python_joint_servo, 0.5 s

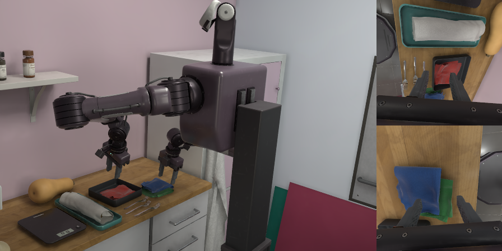R joints -6 7 -6 105 -57 -84 -26, 416 -155 955, 19 1 -98, -98 -1 -19, 66. L joints 78 62 -100 127 -55 -30 55, 416 164 1074, 35 -17 -92, 94 3 35, 40. Torso joints 941. Base. Camera -739 1156 1708, 60 -75 -27, -77 -64 6
right.servo_j([-0.111, 0.124, -0.106, 1.831, -0.988, -1.460, -0.456])
right.gripper.move(0.066)
left.servo_j([1.361, 1.079, -1.753, 2.216, -0.968, -0.519, 0.958])
left.gripper.move(0.040)
torso.move(0.941)
base.move(0.000, 0.000, 0.000)

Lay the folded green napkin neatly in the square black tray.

right.servo_j([-0.054, 0.101, -0.134, 1.692, -0.933, -1.467, -0.430])
